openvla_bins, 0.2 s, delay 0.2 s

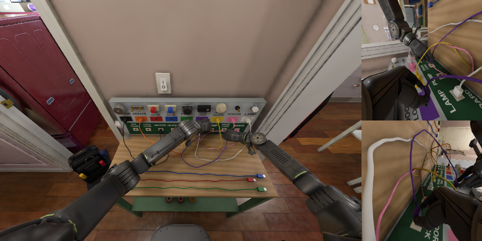R 284 89 757, 1 -14 99, -100 0 1, 6, tips 13 26 104, 13 52 105, 6 37 53, -9 36 47, -18 35 43. L 126 27 682, 1 -15 99, -100 0 1, 6, tips 13 -27 104, 13 -53 105, 5 -38 52, -8 -35 47, -18 -35 42. Base. Head 0 45. Camera 1462, 0 -71 -71

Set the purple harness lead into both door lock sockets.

128 126 131 127 129 129 0 128 128 128 128 128 128 128 128 128 128 128 128 128 128 128 128 125 131 128 128 128 0 128 128 128 128 128 128 128 128 128 128 128 128 128 128 128 128 128 128 128 128
